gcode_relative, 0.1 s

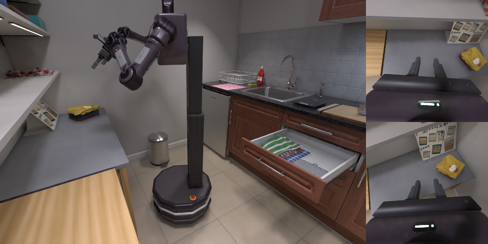R 557 -195 1263, 70 14 -70, 16 -99 -4, 34. L 519 81 1263, 68 19 -71, 30 -95 3, 34. Base. Camera 49 1227 1356, -5 -92 -39, -100 6 -2

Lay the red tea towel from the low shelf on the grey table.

T1 G91 G1 X-0.2 Y0.0 Z-0.2 A0.2 B-1.2 C0.0 S34.4
T2 G91 G1 X0.1 Y-4.5 Z0.1 A0.1 B0.0 C-0.7 S33.9
